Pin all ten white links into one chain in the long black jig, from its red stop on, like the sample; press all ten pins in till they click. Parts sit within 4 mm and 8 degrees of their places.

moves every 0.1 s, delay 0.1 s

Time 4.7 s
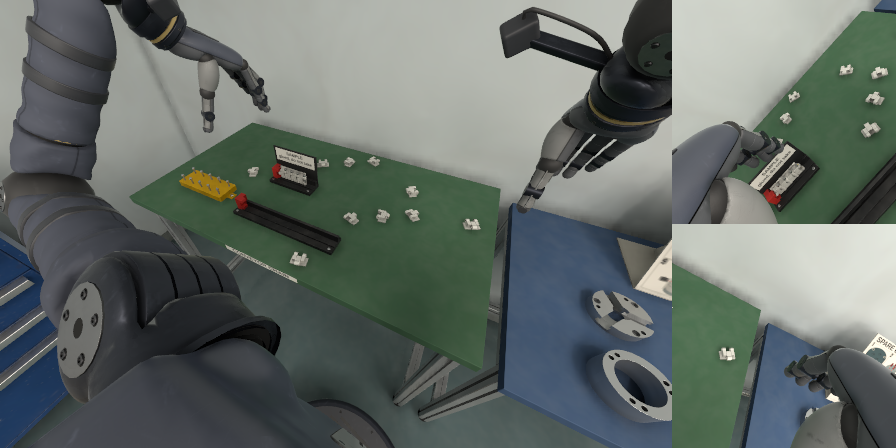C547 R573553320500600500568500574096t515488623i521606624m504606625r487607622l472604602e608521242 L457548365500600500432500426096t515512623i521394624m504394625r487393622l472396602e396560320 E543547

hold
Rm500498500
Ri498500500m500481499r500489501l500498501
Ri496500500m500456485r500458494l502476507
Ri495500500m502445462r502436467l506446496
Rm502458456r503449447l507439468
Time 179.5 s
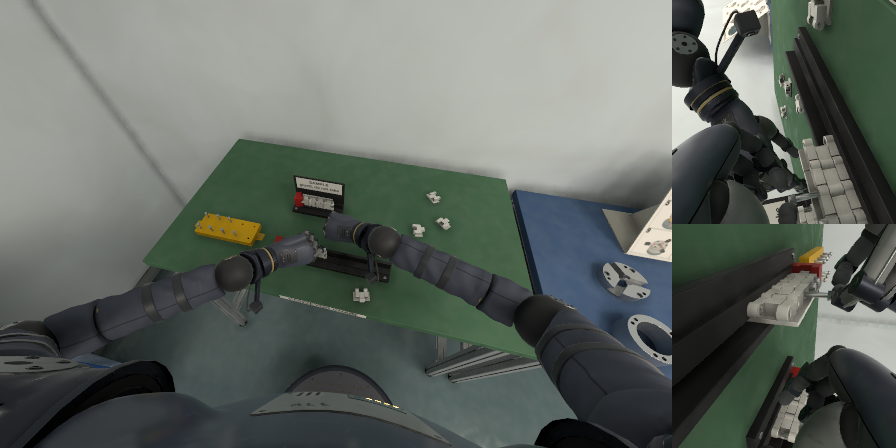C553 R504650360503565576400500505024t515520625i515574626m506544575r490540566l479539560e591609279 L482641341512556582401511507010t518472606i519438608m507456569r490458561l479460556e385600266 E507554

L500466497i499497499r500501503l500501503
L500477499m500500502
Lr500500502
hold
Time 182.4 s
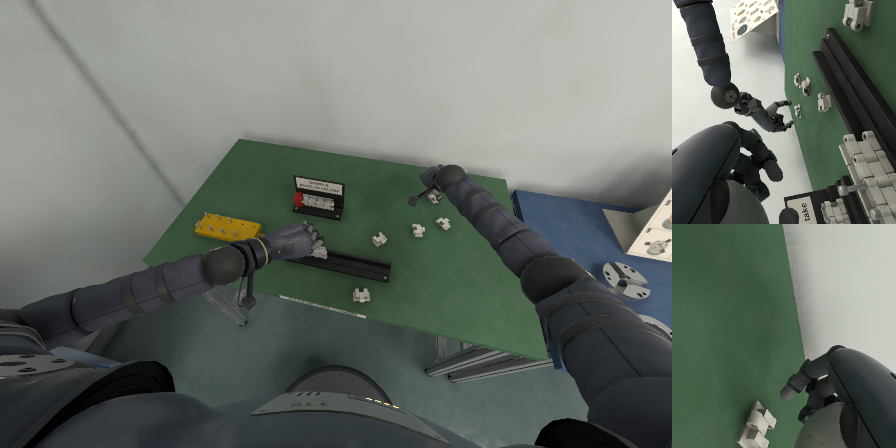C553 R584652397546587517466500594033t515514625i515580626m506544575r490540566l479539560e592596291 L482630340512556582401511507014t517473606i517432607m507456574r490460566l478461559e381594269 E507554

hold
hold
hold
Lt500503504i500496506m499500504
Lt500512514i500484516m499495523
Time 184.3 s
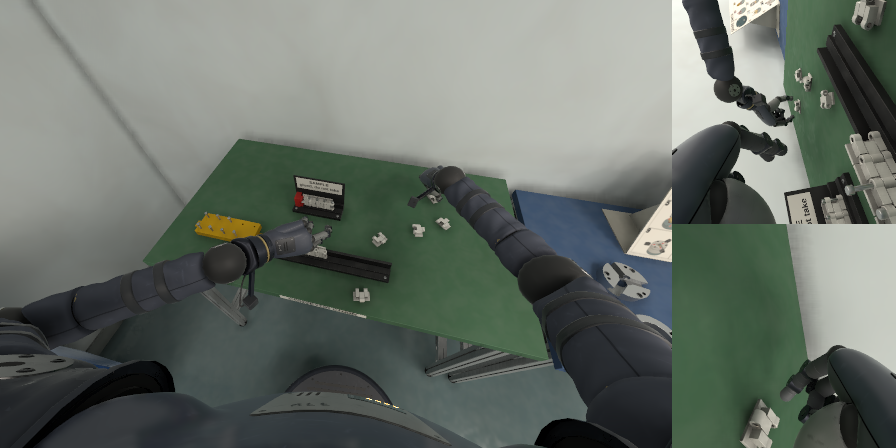C553 R585654398547587517466500594029t515517625i515578626m506544575r490540566l479539560e591596292 L482628339506559580401510500094t515507624i523400626m506397625r490460566l478461559e382595270 E507554

R505508502t500504500i500494500 L503501499484477499500t500490500i500509499m500512500
R503505501t500504500i500494500 L503502499483475497500t500486500i500510500m500512500
Rt500504500i500494500 L502503499484475495500t500485500i500512500m500512500
R500501500t500504500i500493500 L502503499484475494500t500488500i500512500m500512500
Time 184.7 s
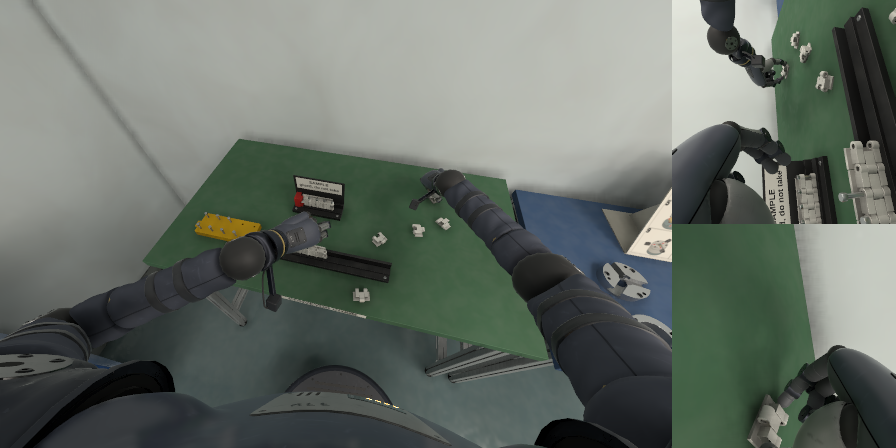C553 R587657399547586517466500594020t515523625i516571626m506543574r490540566l479539560e589596293 L482628338485576563406509466062t515490625i523414625m506414625r490460566l478461559e394607273 E507554

Rt500505500i500493500 L501504500485475493500t500491500i500512500m500512500
Rt500503499i500495499m500500499r500500499l500500499 L501504500486476492500t500493500i500511500m500512500
Rt501508498i501492497m500500497r500500498l500500498 L500504499486476490500t500498499i500502499m500502499
Rt501513497i501488496r500500497l501500497 L500504499487476489500t500499500i500503500m500502500
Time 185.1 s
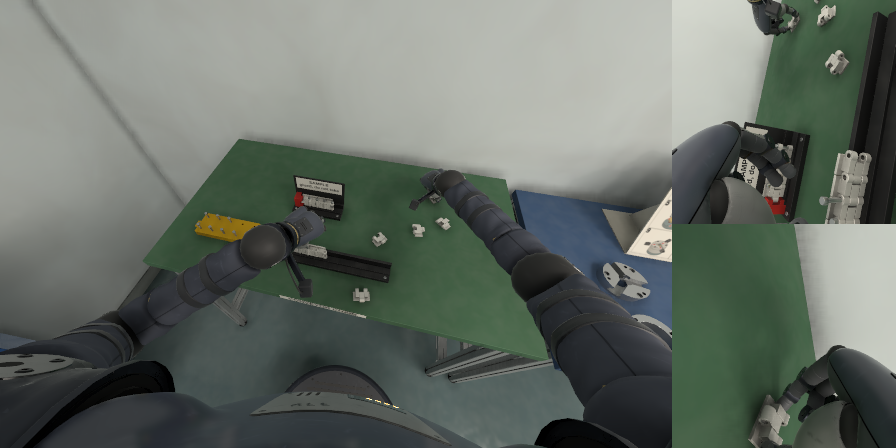C553 R587657399547586517466500594016t515524625i515568626m506543574r490540566l479539560e589596293 L482631337476590536426507433033t515476625i523429626m506429625r490460566l478461559e407616275 E507554

Rt501513497i501489497m500500497r500500497 L500504499489475488500t500499500m500501500
R500499500t501513497i501488497m500500497r500500497l501501497 L499504499490476487500t500495499i500504500m500504500r500499498l501499498
R500496500m500500497r500500497 L498506499492478488500t500499500i500501500m500501500r500500501l500500501
R500491500m500500497r500500497l500500498 L498507499494481489500t500496499i500502499m500502499r500500499l501500500
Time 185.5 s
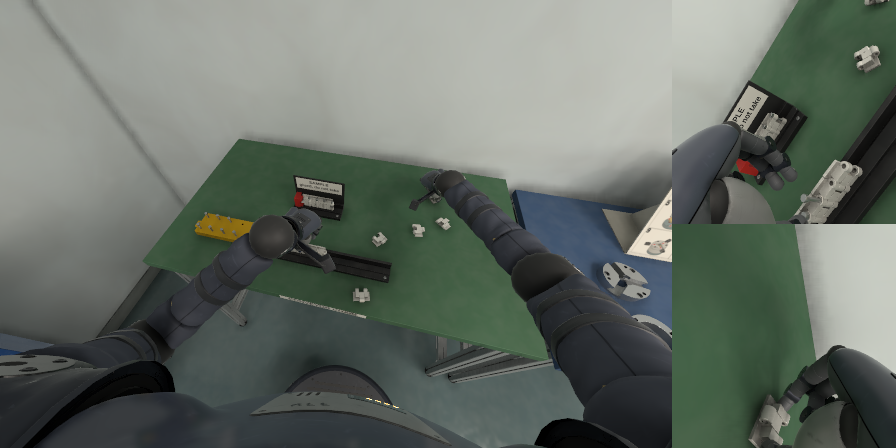C553 R587658399547586517466500594015t515525624i515567625m506544571r490540563l479540556e589596293 L483633336485598512456504411028t515474624i523431625m506431625r490460565l479461559e417622272 E507554

R500483500i502488497m500500497r500500497l500500498e510493499 L499510499496486492500t500502500i500499500m500499500r500500501l500500501
R500479499 L500512500498492495500t500498500i500502500m500502500
R501485500m500500497r500501497l500501498 L500509500t500497500i500502500m500502500r500500497l500500498
R500494500
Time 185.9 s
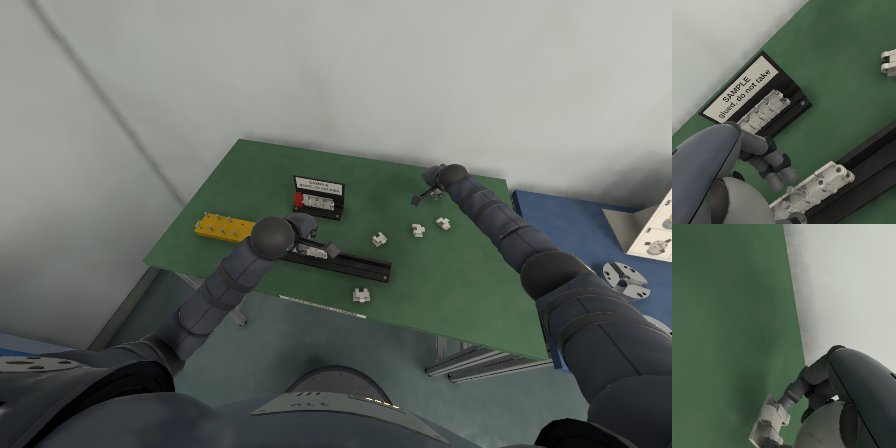C553 R587651399547586517466500594015t515525624i515567625m506544567r490540559l479540554e593594292 L483637335496600503476502403026t515473624i523432625m506432625r490460565l479461559e421625267 E507554

Rm500500497l500501498 Lt500502500i500499500m500499500r500500501l500500501
Rm500501498r499501499 L500500500500500500500t500504501r500500502l500500502
R500499499500500501500
R499492497499502503500 L500502500r500500501
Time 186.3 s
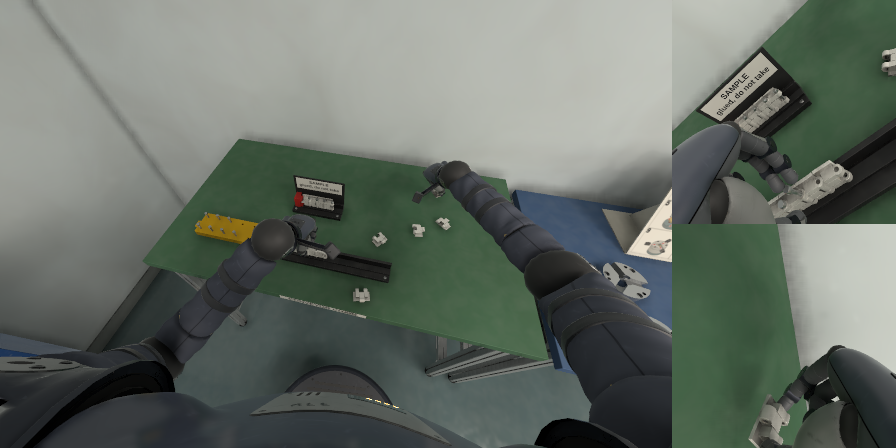C553 R587650399547586517466500594015t515525624i515567625m506544564r490541557l478541552e593593292 L483638335496600503477502403024t515472624i523433625m506433625r490460565l479461559e421625266 E507554

R499486492498506505500m500501499r500501499 L500505500
R498488482495512509500 L499507500
R496495471493518512500 L500508500
R495499465491522511500 L500509500m500500501
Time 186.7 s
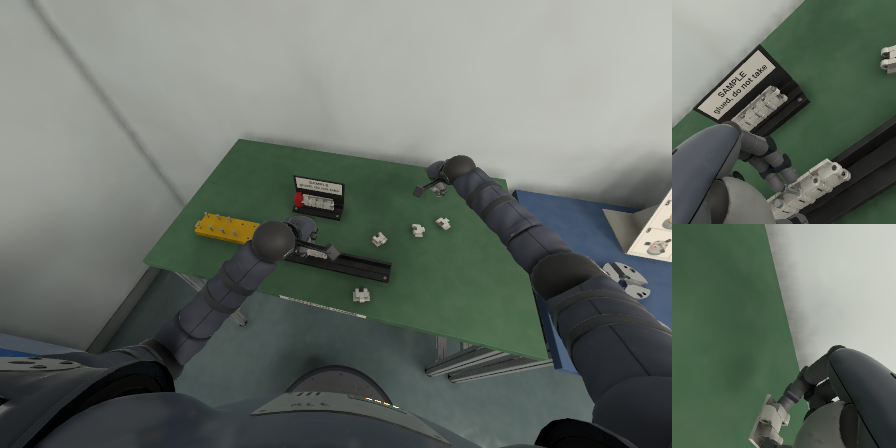C553 R587646395541591510474501597016t515525624i515567625m506545563r490542556l478541551e596593290 L483640335496600503476502403027t515474625i523433625m506433625r490460566l479461560e421626265 E507554

R494501462491525508500 L500511499
R494502461492526504500 L499512499
R493503459492527500500 L499510500m500497502
R492503457494526497500 L499512499
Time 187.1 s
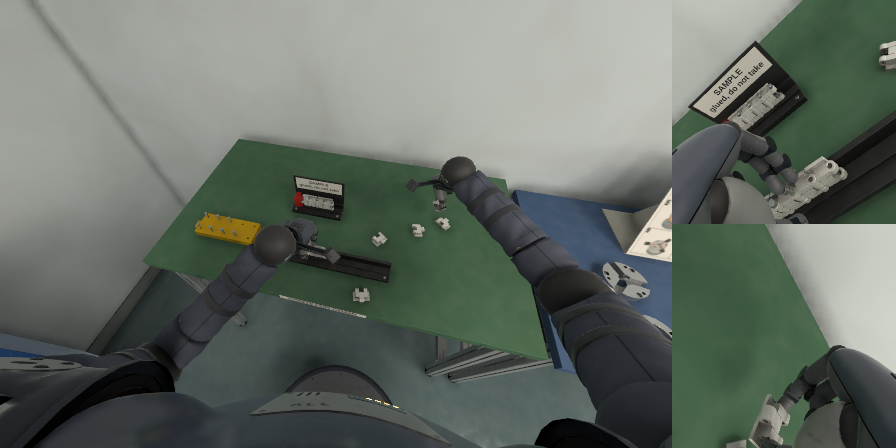C553 R584646378529595487508511599016t515525624i515567625m506546562r490542556l478541551e598598286 L483642336496600504477503403025t515474625i523433625m506436623r490460566l479461560e420626264 E507554

R490504456496525494500e497511491 L499513499
R491504453497524491500e497512490 L498512499m500492505
R490504451499522489500e496514488 L498510500m500491505
R489505448500519489500 L499502500m500491505
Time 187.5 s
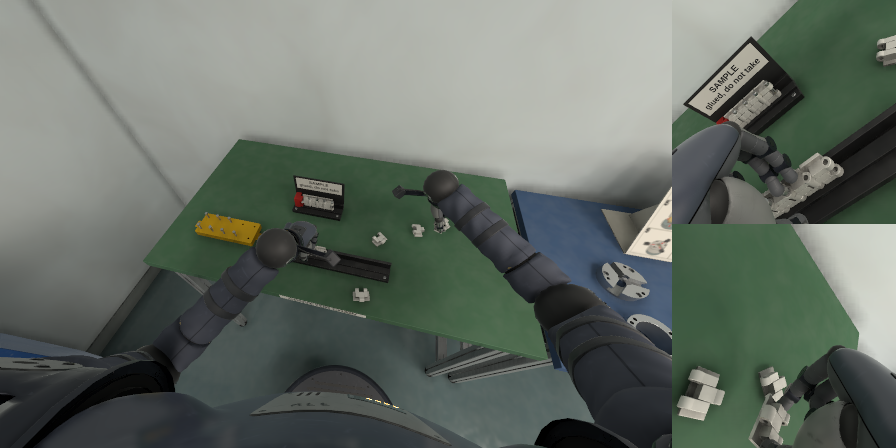C553 R580647358528592472545514588016t515525624i515567625m506546562r490542556l478541551e598603281 L483645336496600504476503403025t515474625i523433625m506437623r490460566l479461560e420626263 E507554

R489506448501515490500 L499497499m500492504
R491507458500510493500e502510485 L499494500m500492504
R493507472500505496500e513491500 L499491501
R495507479500503497500e524468517 L500490501m500502499
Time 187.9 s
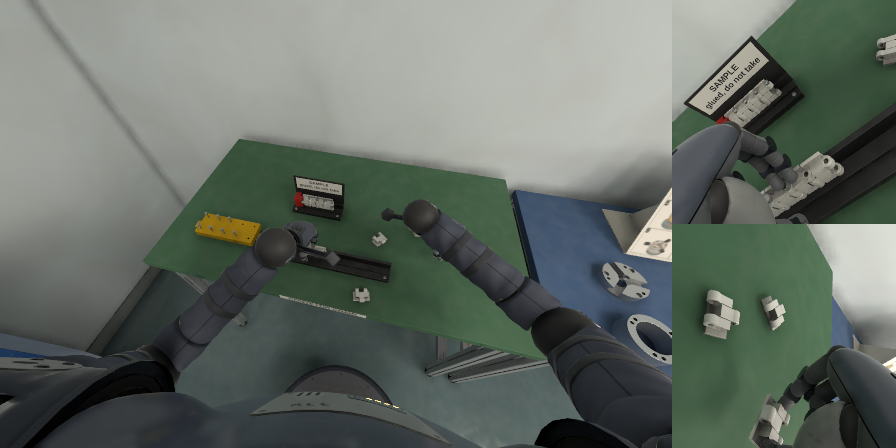C553 R576649337533588467564505576016t515525624i515567625m506546562r490542556l478541551e598609274 L482644335496600503477502403029t515474625i523433625m506428628r490460566l479461560e420626263 E507554

R498508480500503497500e522464520 L501489501m500505497
R500511485499504498500e510478514 L501488500m500505497
R499515493499503499500e499495506 L500487499
R499513498500502499500e496502502
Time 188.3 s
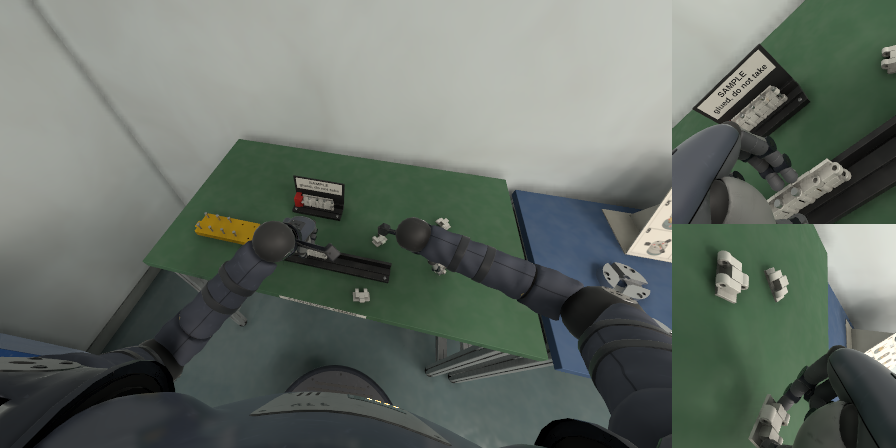C553 R575653329535587466568501573016t515525624i515567625m506546562r490542556l478541551e605598279 L483639335496600503477502403027t515474625i523433625m506431626r490460566l479461560e421626265 E507554

R499508499 L500497500
R500504500
R500503500
hold
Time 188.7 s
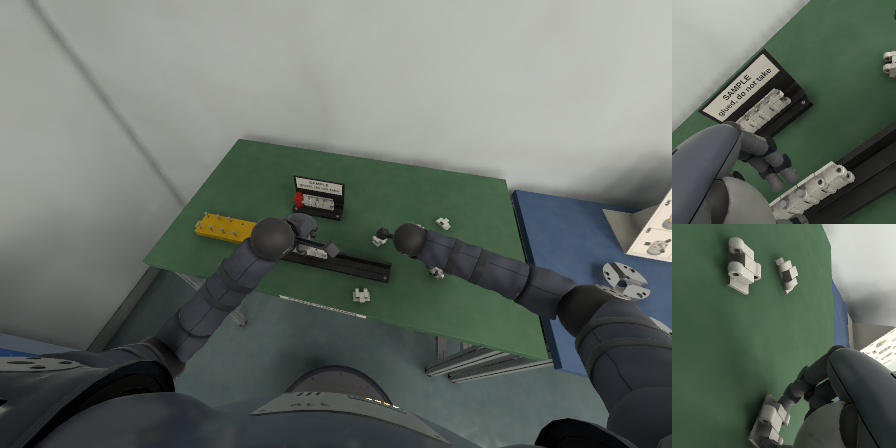C553 R575657328535587465569501572016t515525624i515567625m506546562r490542556l478541551e604599280 L483637335496600503477502403027t515474625i523433625m506432625r490460566l479461560e421625266 E507554

Rt500512497r500501499
hold
hold
Rt500506499i501494499 L496497501
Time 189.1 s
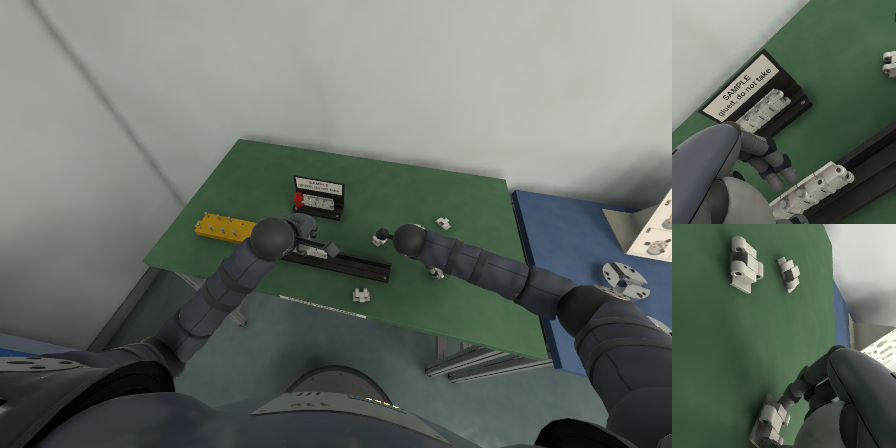C553 R575658328535587465569501572016t514525624i515567625m506546562r490543556l478541551e604599280 L483637335496600503477502403027t515474625i523433625m506432625r490460566l479461560e421625267 E507554

R500499500t501500500i500499500r500499500 L493494503
Rt501498500i500501500 L489493504
R500498501t501497500i500503500 L485495505
R498495502t500497500i500504500 L479498507
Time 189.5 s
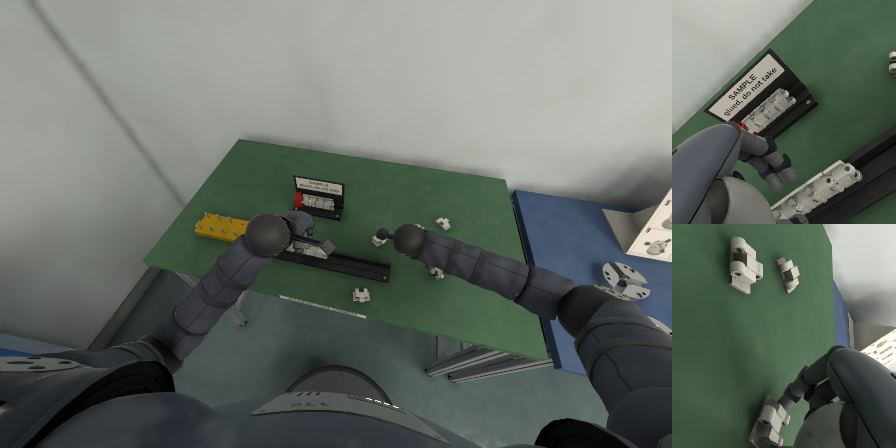C553 R575657328535587465569501572018t515523624i515568626m506546562r490542556l478541551e604599280 L480635336496600503477502403027t515474625i523433625m506432625r490460566l479461560e420625267 E507554

R497491502500499500500t500493500i500508500m500499503r500499502l500499501 L473501510
R498488501502496502500t500494500m500498507r500499504l501497503 L469504510e475490495
R501488500504491505500t500496500m500498507r500499507l500498505 L469505510
R504491500507485509500m500499507 L470504511
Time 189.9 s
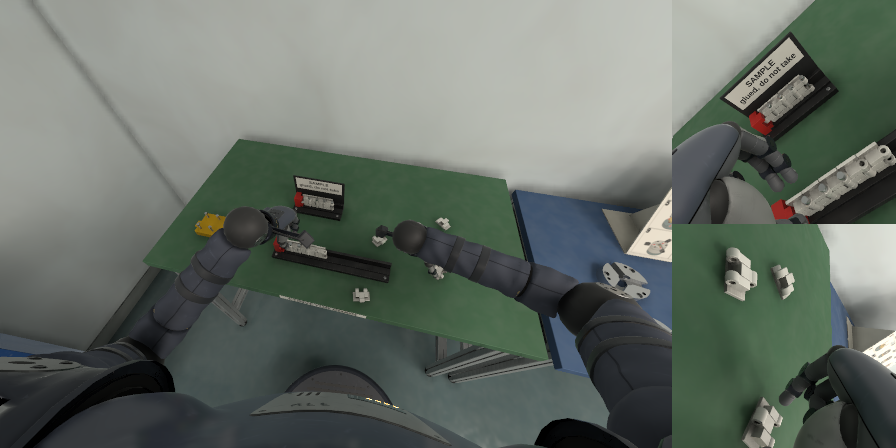C553 R574654329535588467567501574027t515518624i515575626m506544565r490541558l478540552e605598280 L469635340496600503477502403027t515474625i523433625m506432625r490460566l479461560e411622266 E507554

R506495500509480513500m500500505r500499503l500500502 L470504510
R507497499509477515500m500500504r500500502l501500502 L470504510
R507498499508476517500r500500502 L469504511
R507499500507476518500r500500502 L469504511
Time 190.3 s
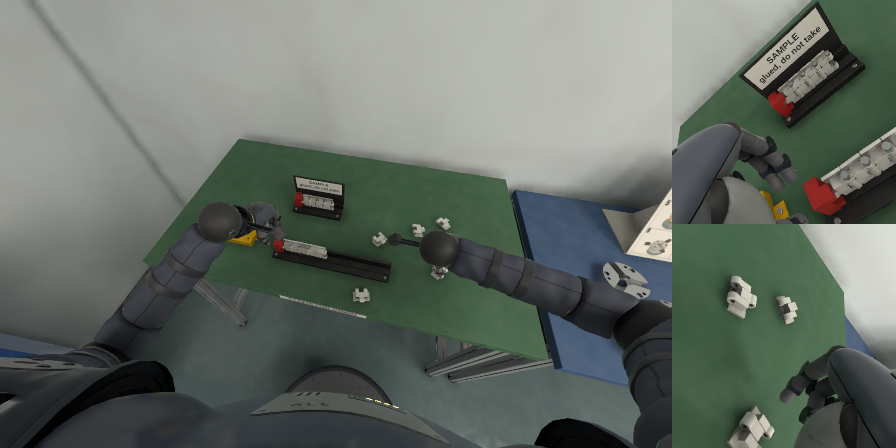C553 R576652330526596486544501590029t515516624i515577626m506543573r490540563l478539556e618592269 L456637345496600503476502403027t515474625i523433625m506432625r490460566l479461560e402617263 E507554

R507499501505476518500r500500502l500500502 L469504511
R507499501503476519500e526468468 L469505511
R507499501502476519500 L469505510
R507499502501478518500 L473504509
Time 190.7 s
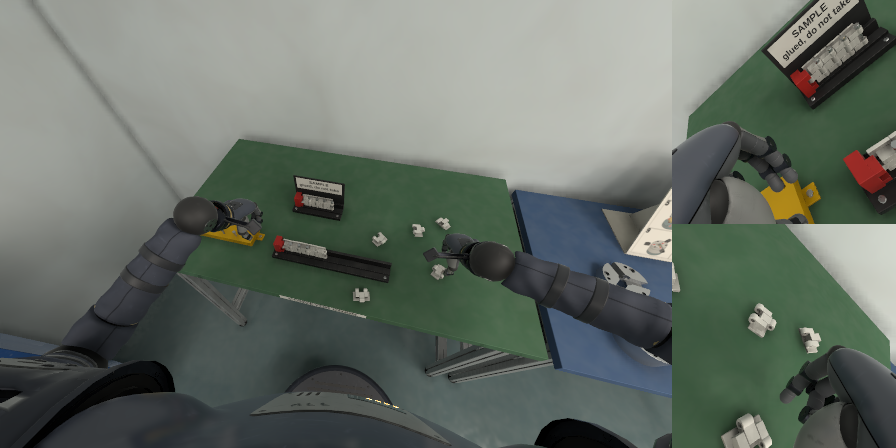C553 R577651331503600498510501600029t515516624i515577626m506543574r490540566l479539559e632580254 L443639350496600502476502403027t515474625i523433625m506432625r490460566l479461560e395613261 E507554

R507500502499480516500 L477504508
R507500503498483514500e506480501 L480504507
R506500504498486512500e503485506 L484503506
R505499504498488510500e500495505 L487503505
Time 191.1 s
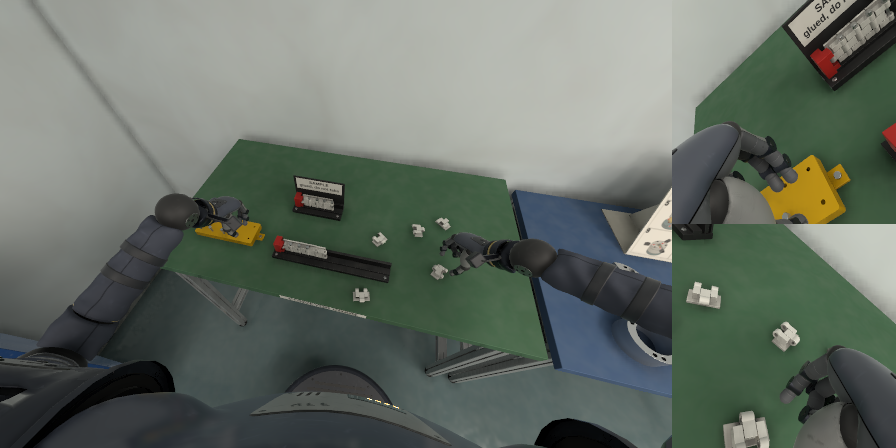C553 R579651331480598495479501598029t515516624i515577626m506543574r490540566l479539559e636571250 L432641353496600503477502403027t515474625i523433625m506432625r490460566l479461560e391609259 E507554

R505500503498488509500e498505502 L488503504
R505501503496486510500e495515503 L490504503
R505500504494482513500e491523508 L492505502
R504500504493480514500 L494507502
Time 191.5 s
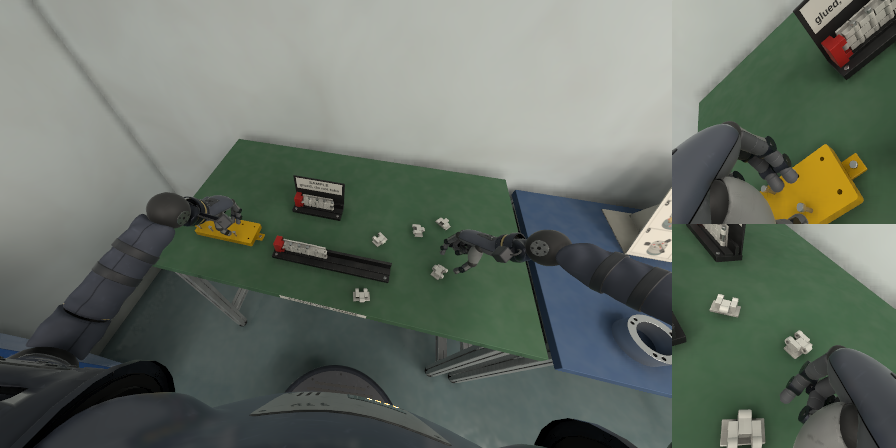C553 R581651332469594486461501592029t515516624i515577626m506543574r490540566l479539559e635572252 L427642355496600503476502403027t515474625i523433625m506432625r490460566l479461560e389608259 E507554

R503501504493480514500 L495508502
R502503503493482512500 L497508501
R499506500495487508500
R498507499497492505500 L500501500
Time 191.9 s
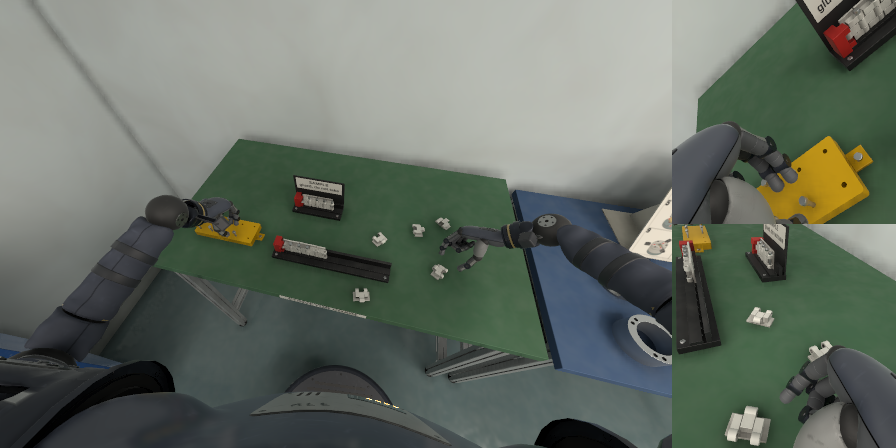C553 R582651333458584466437500578029t515516624i515577626m506543574r490540566l479539559e629582260 L425645355496600503477502403027t515474625i523433625m506432625r490460566l479461560e389608258 E507554

R499505498498496502500
hold
R500500500
hold
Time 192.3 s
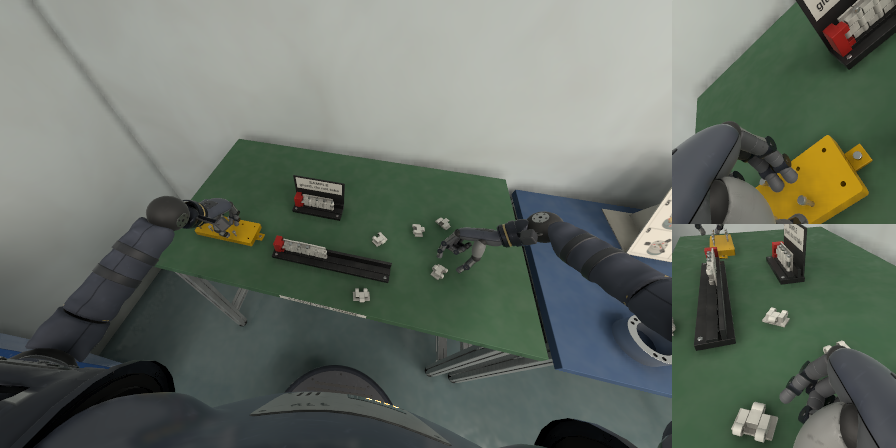C553 R582653332457581460431499573029t515516624i515577626m506543574r490540566l479539559e626585264 L425646356496600503477502403027t515474625i523433625m506432625r490460566l479461560e389608258 E507554

hold
R497504498t500502500i500497500 L500504500t500498500i500501500m500502500
R495508497t500505500i500494500 L500509500t500494500i500504500m500505500
R494510495500499500500t500505500i500494500 L500511499
R495510495t500505500i500494500 L500511499t500495500i500504500m500505500
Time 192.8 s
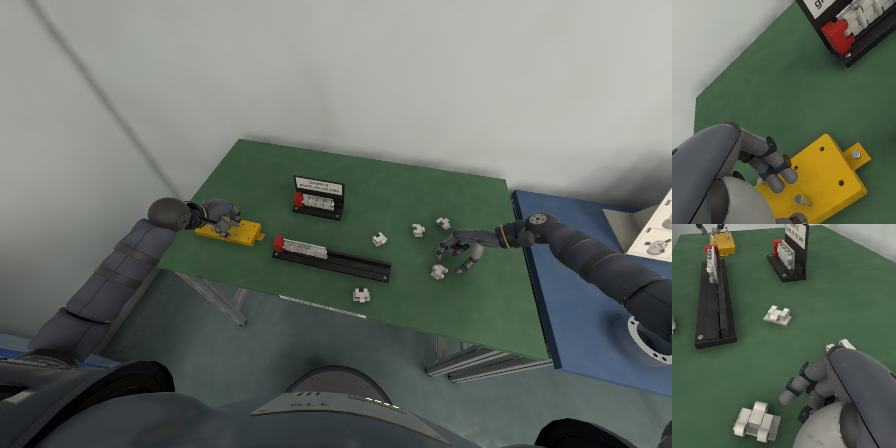C553 R580655332457581460431499573026t515518624i515574626m506543574r490540566l479539559e625585264 L425648356496600503477502403023t515472625i523434625m506434625r490460566l479461560e390608258 E507554

R495508496t500504500i500493500 L500508500t500495500i500504500m500505500
R497504498t500504500i500493500 L500505500t500495500i500504500m500505500
R499502499t500504500i500493500 Lt500495500i500504500m500505500
Rt500505500i501493500 Lt500495500i500504500m500505500
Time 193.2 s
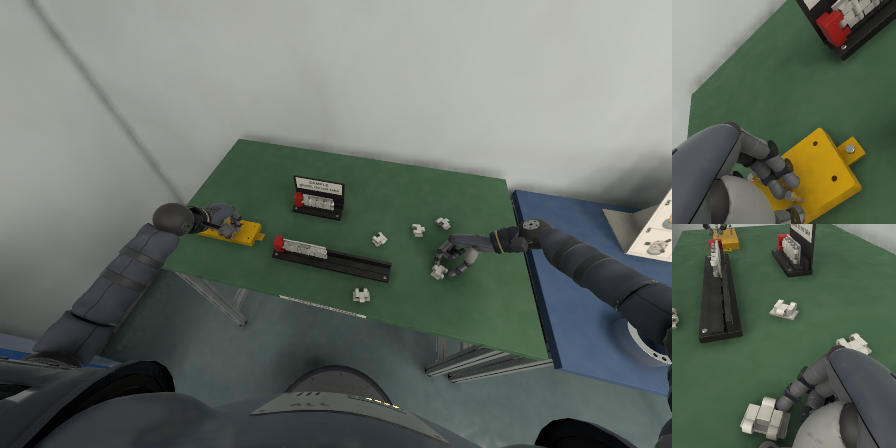C553 R579658330457581460431499572016t515523624i515566626m506543574r490540566l479539559e625587264 L425651356496600503477502403011t515465625i523439625m506441625r490460566l479461560e390609257 E507554

Rt500505500i501493500 Lt500495500i500504500m500505500
Rt500500499i501492500 Lt500494500i500504500m500505500
Rt500504499i500494498 Lt500498499i500505500m500505499
Rt501509498i501491497m500500499r500500498l500500499 Lt500494498i500502499m500502499
